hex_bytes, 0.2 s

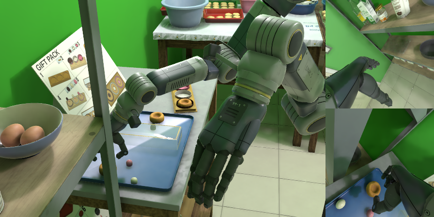R -185 681 899, 0 100 0, -99 0 -13, 34, tips 15 13 110, 15 81 111, 6 43 74, -10 40 66, -22 39 60. L 75 424 507, 0 100 0, 70 0 71, 96, tips 15 12 123, 21 -106 124, 4 -106 125, -13 -107 122, -28 -104 102. Base. Camera 726, -2 50 87, 100 4 0

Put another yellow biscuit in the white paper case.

7FF8018E9800800800A35800800800800800800800800800800800800800800800800800800800800800000800800800800800800800800800800800800800800800800800800
